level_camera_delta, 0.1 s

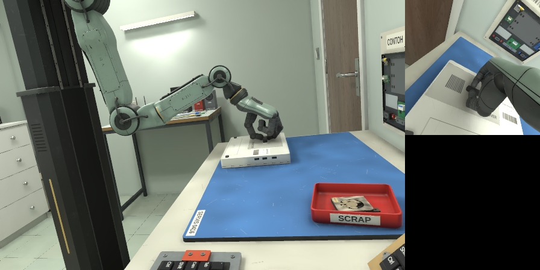R 181 235 958, 0 100 10, 96 3 -29, 1, tips 21 41 129, 24 68 132, 8 54 76, -14 52 67. Base. Camera 273, -3 19 98, 99 14 0

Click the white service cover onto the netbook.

R500500500500500500502t500499500i500501500m500500500r500500500 B500500500
